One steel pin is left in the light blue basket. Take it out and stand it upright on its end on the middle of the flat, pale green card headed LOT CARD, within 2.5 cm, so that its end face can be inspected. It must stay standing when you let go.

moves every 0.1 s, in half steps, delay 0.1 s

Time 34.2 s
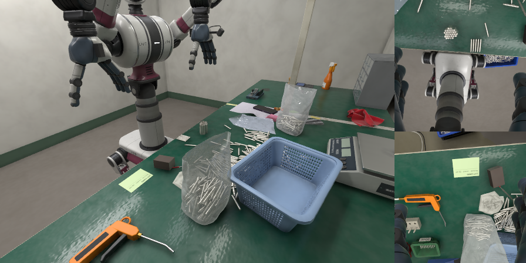C529 R428533383500600500557500582126t500425645i523574647m500574647r477574647e439436452 L503526461500600500444500417126t500576645i523426647m500426647r477426647e521456538

hold
Ri500503499r500503499
Ri500511495r500511495
Ri500517491r500517491
Ri500521487r500521487
Ri500517489r500517489
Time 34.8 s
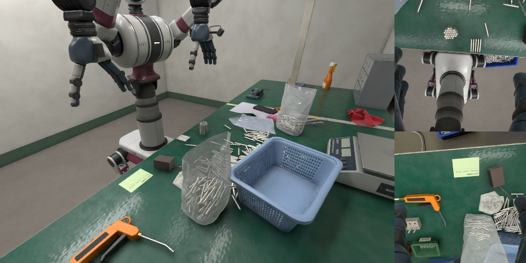C529 R428533383500600500557500582126t500425645i523586641m500574647r477586641e439436452 L503526461500600500444500417126t500576645i523426647m500426647r477426647e521456538

Ri500511492r500511492
Ri500507494r500507494
hold
hold
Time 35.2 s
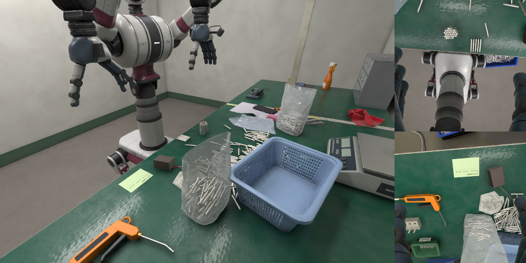C529 R428533383500600500557500582126t500424645i523601631m500574647r477601631e439436452 L503526461500600500444500417126t500576645i523426647m500426647r477426647e521456538

R503500499
R514504492497496498500
R535508479490492496500
R558514468485488493500
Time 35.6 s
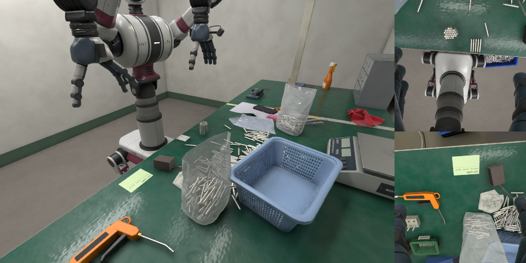C529 R430534382501600498555501583126t500424645i523602629m500574647r477602629e439437452 L503526461500600500444500417126t500576645i523426647m500426647r477426647e521456538

R587518460481482488500e509508494
R613520456476478485500e510510492
R639520456471476482500e514514492
R668520463468476475500e516516494
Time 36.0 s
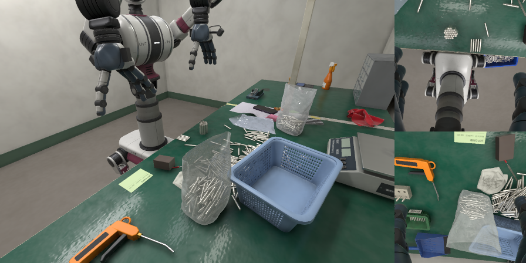C529 R451538373510598484544510589126t500424645i523602629m500574647r477602629e442439451 L503526461500600500444500417126t500576645i523426647m500426647r477426647e521456538

R691516475467476470500e517518492
R710508491466478464500e518518490
R721498510468484458500e516518489
R722488535471490456500e516520489
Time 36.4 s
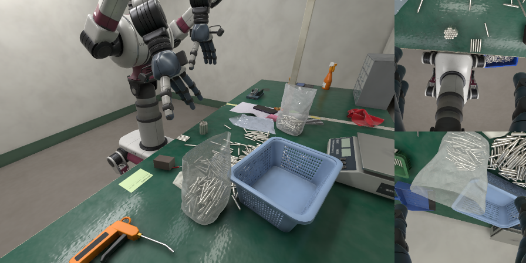C529 R493541368535587466533523592126t500424645i523602629m500574647r477602629e447444449 L503526461500600500444500417126t500576645i523426647m500426647r477426647e521456538

R715480557477498454500e516522486
R702470574484508454500e514520483
R676464588494516458500e511522476
R649460597505524465500e511524476
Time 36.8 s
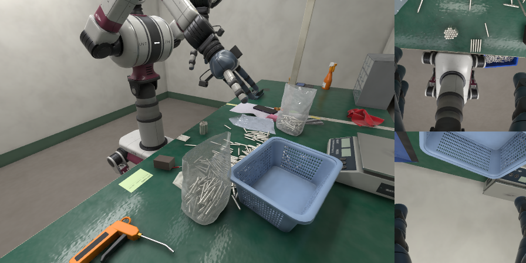C529 R537537382558567453542524587126t500424645i523602629m500574647r477602629e453450449 L503526462500600500444500417126t500576645i523426647m500426647r477426647e521456538

R631454595513530468500e518534479
R600462585526536474500e519540474
R572464570536540480500e519542474
R542466553545540489500e513540468
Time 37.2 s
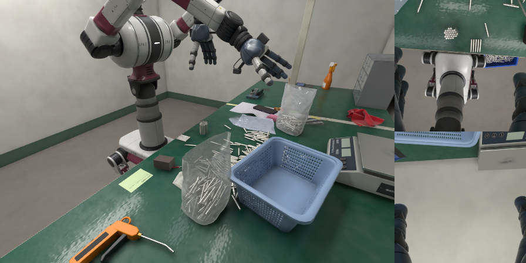C529 R562529400558562447566502575126t500424645i523602629m500574647r477602629e457457444 L503527461500600500444500417126t500576645i523426647m500426647r477426647e521456538

R511466528546538498500e509540460
R483466496543532511500e497538456
R463470472541526517500e494536454
R450476466542520520500e494534458
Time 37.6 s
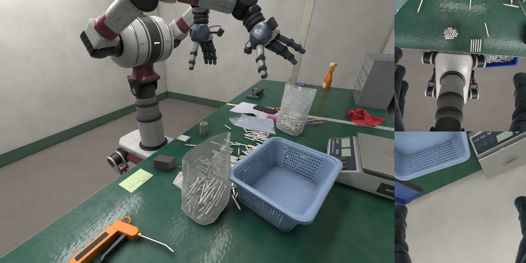C529 R562521404543579456584483552126t500424645i523602629m500574647r477602629e459466436 L503527461500600500444500417126t500576645i523426647m500426647r477426647e521456538

R441482470545516519500e494530461
R441486474545512519500e493532467
R441490477541506517500e495530471
R445496482539502513500
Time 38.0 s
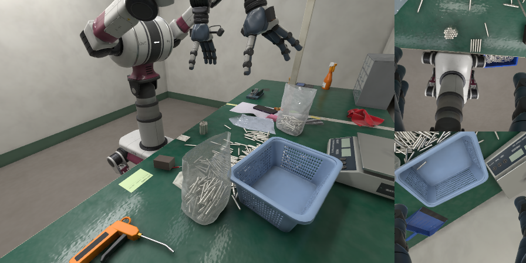C529 R550518399527594481591481536126t500424645i523602629m500574647r477602629e457472428 L503526461500600500444500417126t500576645i523426647m500426647r477426647e521455538

R454498487533500512500
R462494490525500509500
R470496495518500505500
R483498496511500502500
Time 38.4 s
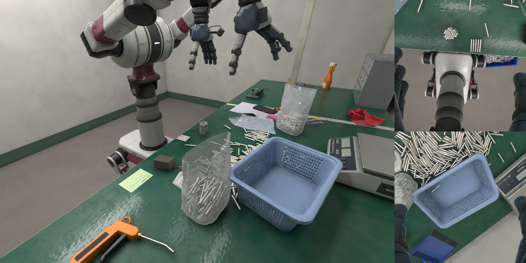C529 R540517397521598503593479531126t500424645i523602629m500574647r477602629e456476423 L503526461500600500444500417126t500576645i523426647m500426647r477426647e521456538

hold
hold
hold
hold
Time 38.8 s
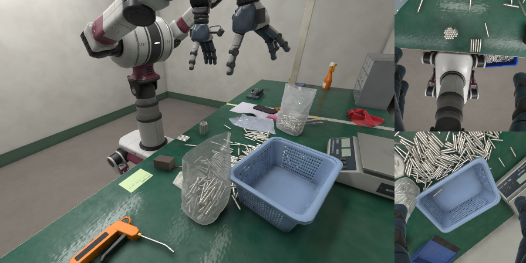C529 R539517397520598506593479530126t500424645i523602629m500574647r477602629e455476422 L503526461500600500444500417126t500576645i523426647m500426647r477426647e521456538

R498500499
R500508500 L501506498
R501518498502500501500e500512496 L501516498e509520496
R501530498e501518491 L500528500e517536496
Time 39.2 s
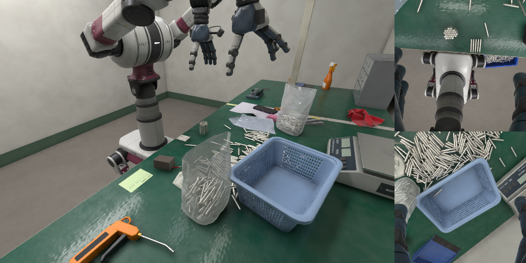C529 R539518397520598506593479530126t500424645i523602629m500574647r477602629e455476422 L503527461500600500444500417126t500576645i523426647m500426647r477426647e521456538

R504542498e495518482 L503540499502500501500e519544496
R504550498e492514479 L504546498e516542494
R501550498500500500500e492516479 L501548498e519546493
R500546500502500501500e493518477 L500544500501500503500e523546493
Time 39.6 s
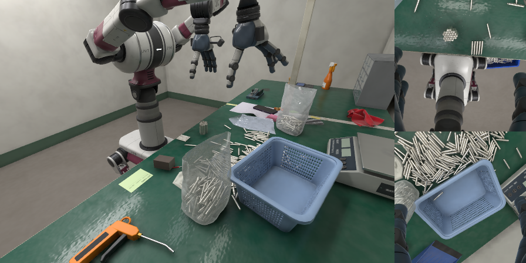C529 R539528396519598507593480530126t500424645i523602629m500574647r477602629e454480419 L503537461500600501444500417126t500576645i523426647m500426647r477426647e525465536

R503540499e494516480 L503538499e520540494
R501540498e495516478 L503538499e520540494
R498540499e495514478 L500538500e520542491
R500536500e497512482 L500536500e520534491
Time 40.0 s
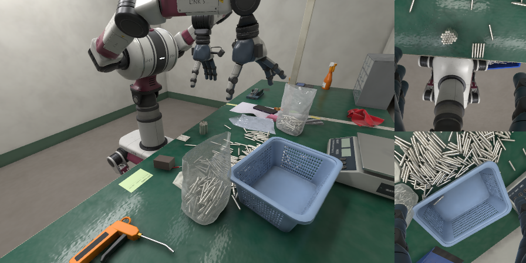C529 R540537396519598507593480530126t500424645i523602629m500574647r477602629e453484414 L504546461498600501444500417126t500576645i523426647m500426647r477426647e530474535

R501528498502500501500e500514486 L500528500e517530492
R500534500e502518482 L500534500e523536491
R501538498e500516481 L501536498502500501500e521538490
R501534498e499514483 L501532498e521534490
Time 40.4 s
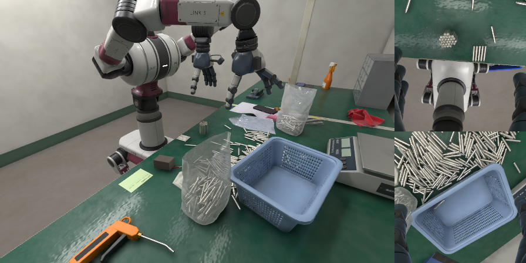C529 R540545396518598508593480530126t500424645i523602629m500574647r477602629e452487410 L504553461498600501444500417126t500576645i523426647m500426647r477426647e534482533

R500530500e499514483 L500528500e520532491
R499536502499500502500e499516483 L500536500e524538489
R500538500e500518481 L501538498e526540488
R501540498e498520480 L500540500e527544487
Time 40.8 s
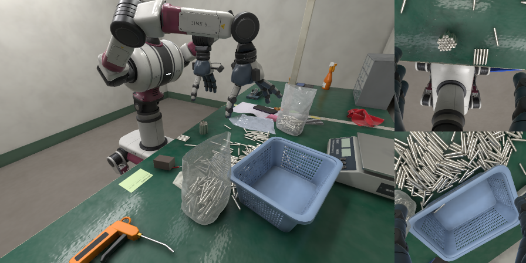C529 R540553396518598507593481530126t500424645i523602629m500574647r477602629e452490406 L504560461498600501444500417126t500576645i523426647m500426647r477426647e539489531

R499536502e499518483 L499538502e527542487
R499538502e498518485 L500540500e529544485
R498540499e499522483 L500542500e530548483
R498538499e498522485 L500540500e529548485
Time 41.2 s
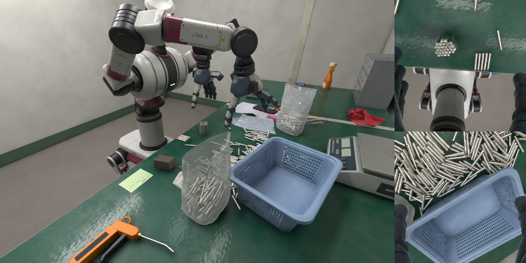C529 R540562396518598507593481530126t500424645i523602629m500574647r477602629e451494403 L504569461498600501444500417126t500576645i523426647m500426647r477426647e545499528

R499532502e496522483 L497534501e526540486
R498526503e495528478 L496528502498500499500e520532487
R496526502500500500500e490544463 L497528501e517532487
R497526501500500500500e488564448 L500530500e521536485
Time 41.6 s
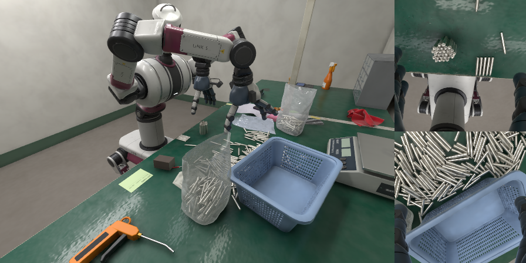C529 R539568396518598507593481530126t500424645i523602629m500574647r477602629e451499398 L503576461499600500444500417126t500576645i523426647m500426647r477426647e550508525

R498518499499500497500e488566448 L499524502501500498500e519536486
R497506501e491546466 L497512501499500497500e511522490
R495494504498500499500e496522483 L496502502
Re498504496 L498498503498500499500
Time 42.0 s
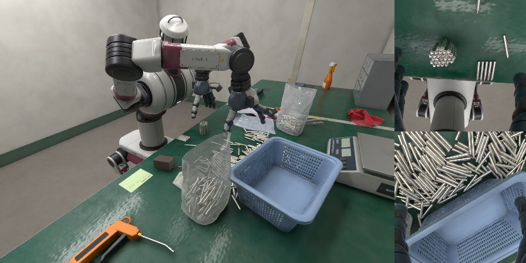C529 R539571396520598507593479530126t500424645i523602629m500574647r477602629e448511389 L503580461500600500444500417126t500576645i523426647m500426647r477426647e553514523

hold
R503508499
L501504498502500501500
R501502498t500503500m500497500 L500502500
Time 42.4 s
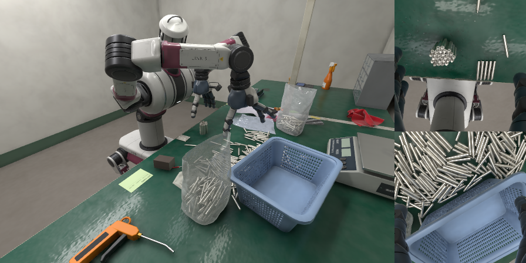C529 R539571397519598506593480530126t500424645i523602629m500574647r477602629e448512388 L503580461500600500444500417126t500576645i523426647m500426647r477426647e553514523

R504502490501504498500t500512500m500488500e501512491
R510506478500508500500e506522487
R515512462500512500500t500510499m500489499e512530484
R519510455500514500500t500508499m500489499e512534484
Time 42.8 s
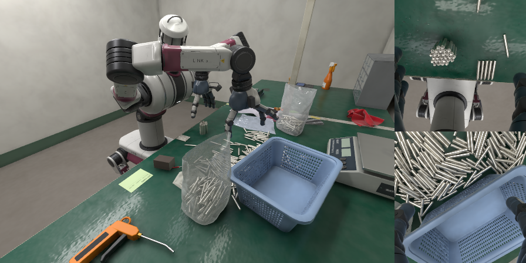C529 R540571393520598506594479527110t500435645i523602629m500562647r477602629e449514387 L503580461500600500444500417126t500576645i523426647m500426647r477426647e553514523

R518510452500516500500t500507500m500489500e521536485
R518512452500516500500t500506500m500488500e517532487
R520512451500516500500t500506500m500494500e518522497
R520510451500516500500t500507500m500495500e519514503
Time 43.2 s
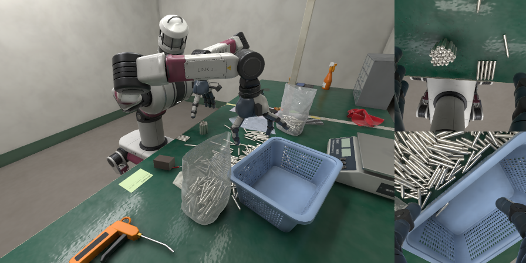C529 R544574383520598504597479515089t500442645i523602629m500549647r477602629e452521384 L503580461500600500444500417126t500576645i523426647m500426647r477426647e553514523

R520508454498516499500t500508500m500497500e521514504
R520512454498516499500t500504500m500498500
R520512451500516500500t500506500i500499502m500485499r500499502
R518510452500516500500t500500499i500501500m500499500r500501500
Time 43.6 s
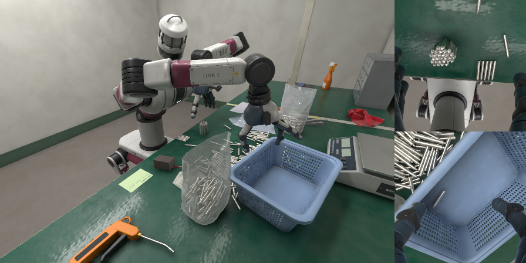C529 R548575372521598502598479504079t500449645i523602629m500546646r477602629e457525385 L503580461500600500444500417126t500576645i523426647m500426647r477426647e553514523

R518510452498516499500t500503499
R520510454498516499500t500503500i500499500m500499500r500499500
R517510459498514499500t500515499i500496503m500480497r500496503
R513506468498510499500t500502500i500501499m500502500r500501499
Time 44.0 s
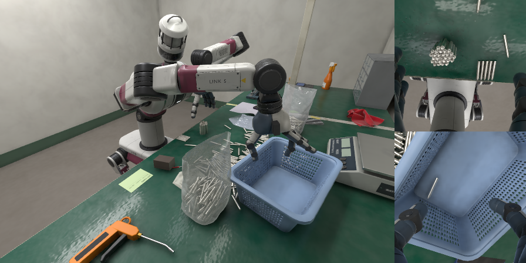C529 R552577362521598499597479492072t500452645i523601631m500541646r477601631e464528387 L503580461500600500444500417126t500576645i523426647m500426647r477426647e553514523

R509504482500506500500
Ri500506494r500506494
Ri500504496r500504496
hold
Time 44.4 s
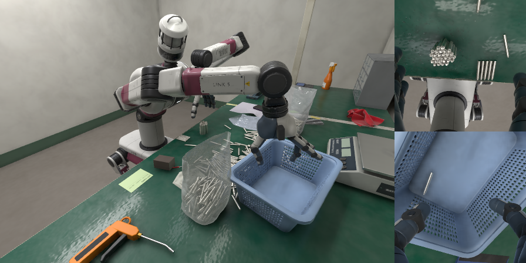C529 R554578359521598499597479488072t500454645i523600631m500543647r477600631e468531389 L503580462500600500444500417126t500576645i523426647m500426647r477426647e553514523

Ri500502498r500502498
Rm500501500
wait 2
R491518492499502509500
R484540485501502517500i500503498r500503498
R482564484502502520500
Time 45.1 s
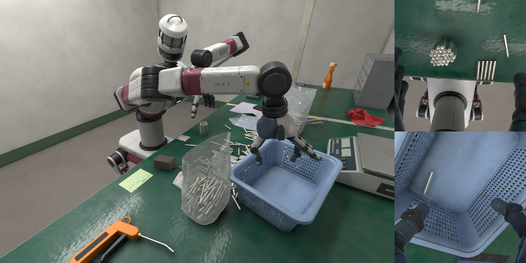C529 R553579358518598498598482488074t500453645i523599632m500545646r477599632e469531389 L503580462500600500444500417126t500576645i523426647m500426647r477426647e553514523

R482582484501502517500i500504496r500504496
R483590486i500502498r500502498
R488592490e484538473
R491580492e485536476
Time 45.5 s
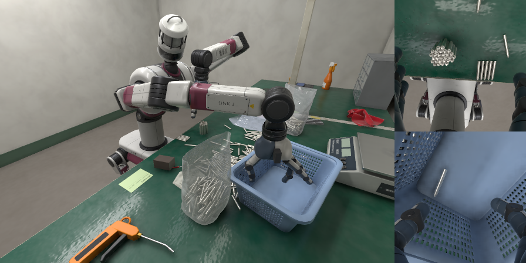C529 R549596355507600499599493487074t500453645i523602630m500545646r477602630e472539389 L503580462500600500444500417126t500576645i523426647m500426647r477426647e553514523

R494562494
R497532498
hold
R498500499
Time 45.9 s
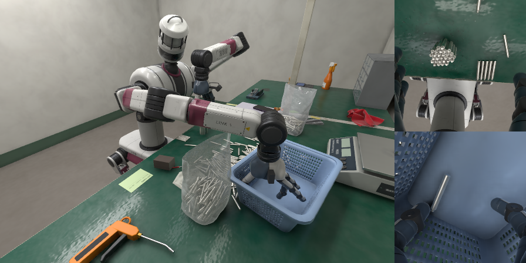C529 R547609354507600499599493487074t500453645i523602629m500545646r477602629e470544385 L503580462500600500444500417126t500576645i523426647m500426647r477426647e553514523

hold
hold
R500502500
R500506500
R500510500
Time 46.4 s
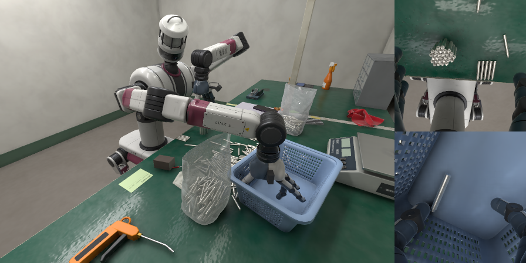C529 R547609354507600499599493487074t500453645i523602629m500545646r477602629e470544385 L503580462500600500444500417126t500576645i523426647m500426647r477426647e553514523

R498512499
R497510501
R500506500
R502504501
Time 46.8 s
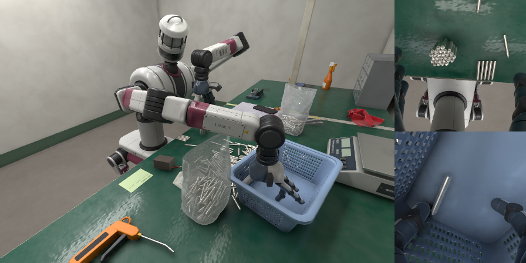C529 R547611354507600499599493487074t500453645i523602629m500545646r477602629e470545385 L503580462500600500444500417126t500576645i523426647m500426647r477426647e553514523

R502504501
R500506500
hold
R500506500
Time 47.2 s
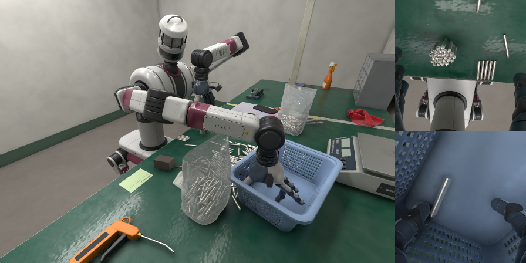C529 R547612354507600499599493487074t500453645i523602629m500545646r477602629e470546385 L503580462500600500444500417126t500576645i523426647m500426647r477426647e553514523

R500506500
R500500500
hold
hold
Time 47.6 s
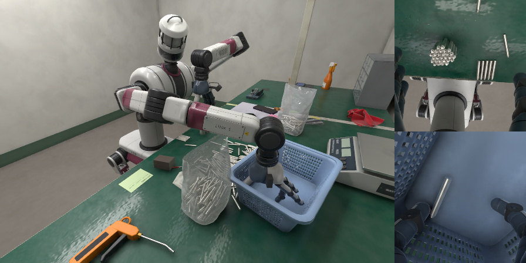C529 R547613354507600499599493487074t500453645i523602629m500545646r477602629e470546385 L503580462500600500444500417126t500576645i523426647m500426647r477426647e553514523

R500500500500500500500
hold
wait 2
R500500500500498500500
R503498499501496498500
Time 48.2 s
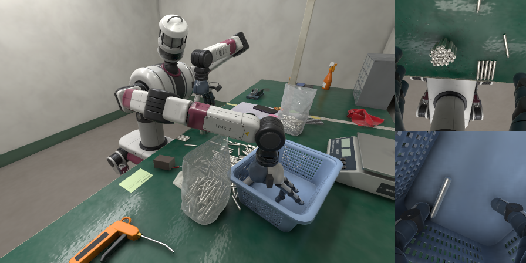C529 R547612354507600499599493487074t500453645i523602629m500545646r477602629e470546385 L503580462500600500444500417126t500576645i523426647m500426647r477426647e553514523

R507496500501492498500
R509498501500490496500
R510498499499488494500
R510498499499488494500
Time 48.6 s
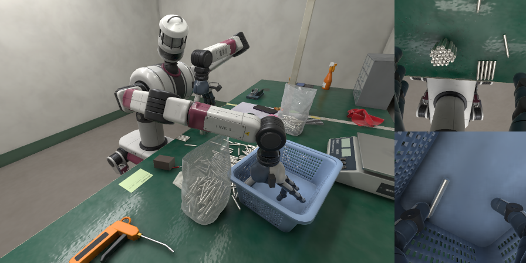C529 R549612354509600500599491493074t500453645i523602629m500545646r477602629e471546385 L503580462500600500444500417126t500576645i523426647m500426647r477426647e553514523

R512498500499488494500
R512498500502488494500
R510498499502490494500
R507498500500492496500
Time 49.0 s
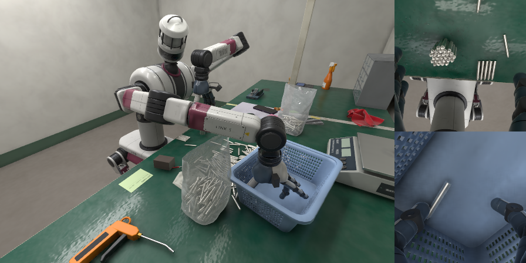C529 R551611354513599501599487502074t500453645i523602629m500545646r477602629e471547385 L503580462500600500444500417126t500576645i523426647m500426647r477426647e553514523

R504498500499492497500
R503500499
hold
hold
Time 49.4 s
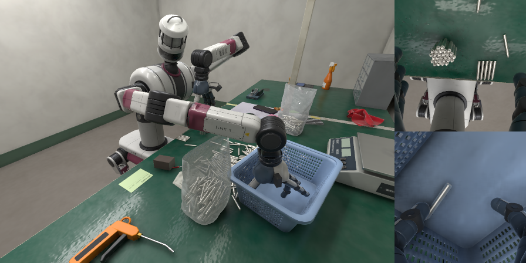C529 R552611354515599501599485506074t500453645i523602629m500545646r477602629e471547385 L503580462500600500444500417126t500576645i523426647m500426647r477426647e553514523

hold
hold
R493500500494508501500t500506494m500491490
R486502500490516505500t500511489m500488485
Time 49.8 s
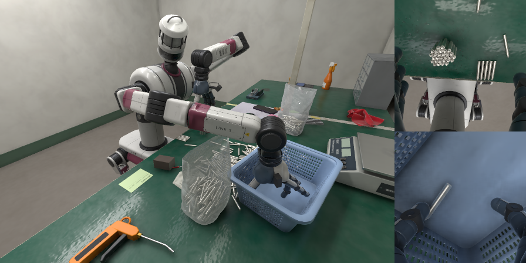C529 R552611354515599501599485506074t500453645i523602629m500544646r477602629e471547385 L503580462500600500444500417126t500576645i523426647m500426647r477426647e553514523

R484500499486520508500t500513485m500488486
R484502499486520508500t500511488m500490492
R484502499487518509500t500507493m500490497
R484502499488518507500m500489499
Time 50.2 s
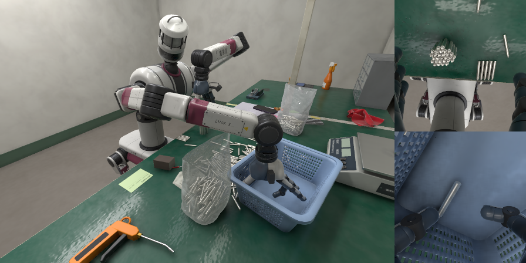C529 R548612353509599489599490493043t500468630i523602629m500529631r477602629e468542385 L503580462500600500444500417126t500576645i523426647m500426647r477426647e553514523

R488508500492510505500t500503500m500493500
R494512498t500504501m500495500
R498514496t500509501m500496500
R498516496t500506501
